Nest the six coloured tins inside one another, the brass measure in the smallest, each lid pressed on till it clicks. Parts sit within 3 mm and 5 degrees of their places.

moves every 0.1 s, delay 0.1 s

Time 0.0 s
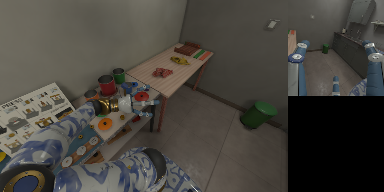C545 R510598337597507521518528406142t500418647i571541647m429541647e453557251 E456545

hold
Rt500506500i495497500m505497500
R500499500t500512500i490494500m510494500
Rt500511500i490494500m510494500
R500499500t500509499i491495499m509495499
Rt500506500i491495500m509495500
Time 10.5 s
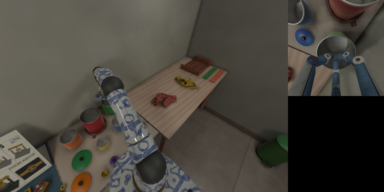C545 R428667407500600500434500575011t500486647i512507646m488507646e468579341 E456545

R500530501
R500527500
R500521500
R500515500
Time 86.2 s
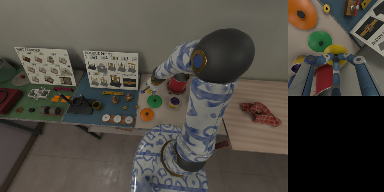C558 R515657362490593536490463592015t500484645i512508645m486509646e537535291 E505558

R542508478497502496500
R547509483496502495500
R549510489494502495500
R549510496492502496500
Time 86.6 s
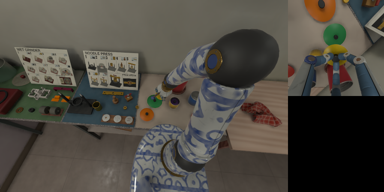C558 R533661352496595532491467594015t500484645i512508645m486509646e543534288 E505558

R548511503488502498500
R545512508484502499500
R539513511483501500500
R531513511485501500500
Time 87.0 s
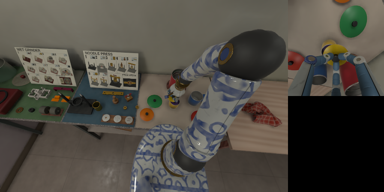C558 R555666352500599515493485599015t500484645i512508645m486509646e554538296 E505558

R520514508491501499500
R510514505
R504508502
R501502500500500500500
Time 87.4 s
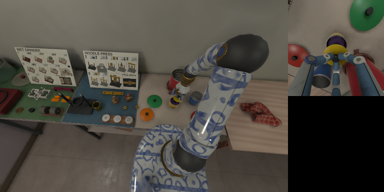C558 R564673356500600500494500600015t500484645i512508645m486509646e560546306 E505558

hold
hold
hold
R496501498
R492503495
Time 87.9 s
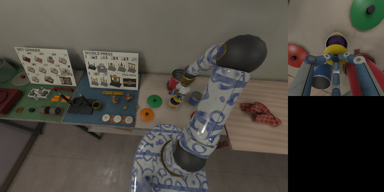C558 R565673356500600500494500600015t500484645i512508645m486509646e560546307 E505558

R490504494
R491505495
R493506496t501524485i472488481m530480475
R495507497
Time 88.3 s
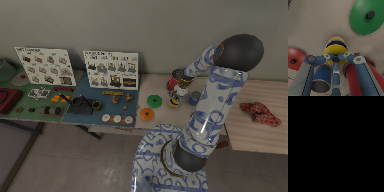C558 R561675354500600500494500600015t500484645i512508645m486509646e558546307 E505558

R497508498
R499509499
R500510500
R500510500
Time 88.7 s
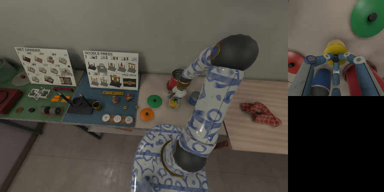C558 R559679353500600500494500600015t500485645i512508645m486509646e558548310 E505558

R500512500t501523486
R500514500500500500500i473483478m530482478
R501514500
hold
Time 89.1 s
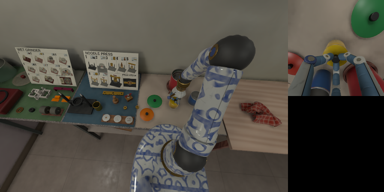C558 R559681353500600501494499600014t500485644i512508644m486509645e558549311 E505558

hold
R500507500
R500500500
R501489500
R503475501
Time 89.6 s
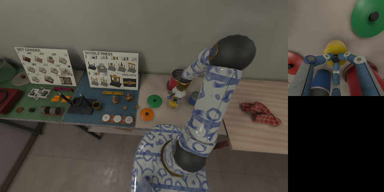C558 R559680353500600500494500600015t500484645i512508644m486509645e558548310 E505558

R511461502
R520456504
R531459507
R539466510500499501500
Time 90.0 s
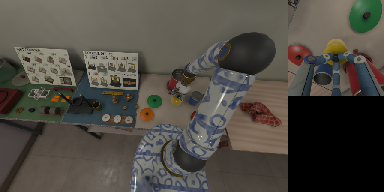C558 R564665354500600500494500600015t500484645i513507644m487509645e558542301 E505558

R545474511
R549480512
R550485512i471486479m528480478
R550490511
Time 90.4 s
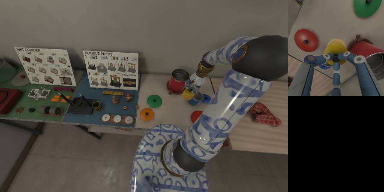C558 R584653358499600500493500600015t500484645i513507644m487509645e565542297 E505558

R545498510500499499500e524515508
R538506509
R524510506
R509511502
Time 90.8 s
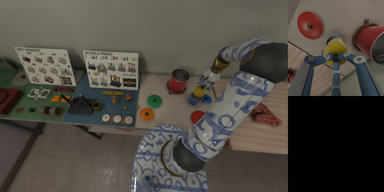C558 R604652363500600500492500600015t500484645i513507645m487509646e575548300 E505558

R501506500
hold
R500499500
hold
hold
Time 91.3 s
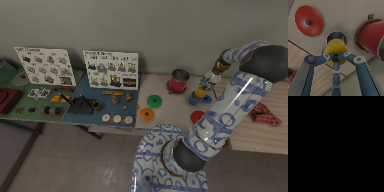C558 R607656364500600500492500600015t500484645i513507645m487509646e577550302 E505558

R499499499
R496500498t500523487m528480477
R493500496
R492501495
R493502496
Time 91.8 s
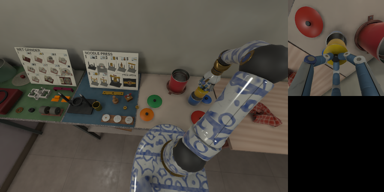C558 R605656363500600500492500600015t500484645i512507644m486509646e576549301 E505558

R495502497
R496502497
R498505498
R499508500
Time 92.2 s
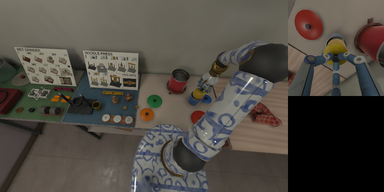C558 R602658361500600500492500600015t500484645i512507644m486509646e575548301 E505558

R500515500
R499521499
R499527500
R499531500
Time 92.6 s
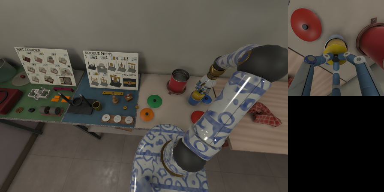C558 R602664361500600500492500600015t500484645i512507644m486509646e576551303 E505558

R499527499
R500520499i471487479m528480476
R500511499
R500505500
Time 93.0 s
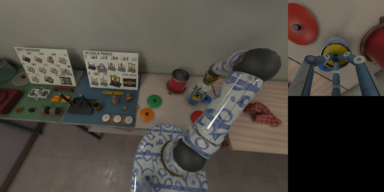C558 R602676361500600500492500600015t500484645i512507644m486509646e579557308 E505558

hold
hold
R500499500
hold
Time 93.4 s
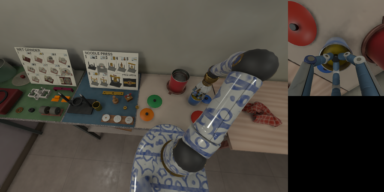C558 R602678361500600500492500600015t500484645i512507644m486509645e580557309 E505558

hold
R500500500t500512494i484493491m516489490
Rt500501500i499500500m501500500
Rt500499500i501500500m499500500
Rt500499500i501501500m499500500
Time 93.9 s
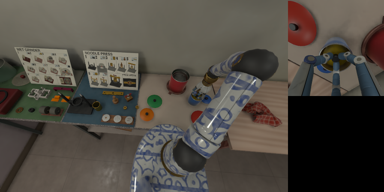C558 R602679361500600500492500600017t500483645i513508645m486509646e580558309 E505558

Rt500498499i501501499m499500499
Ri501501499m499501499
Rt500498499m498501499
Rt500499500m499500500
Ri502501501m498501501
Rt500499501i503502501m498501501
R500499500t500498501i503502501
R500497500t500498501i503501501m498500500
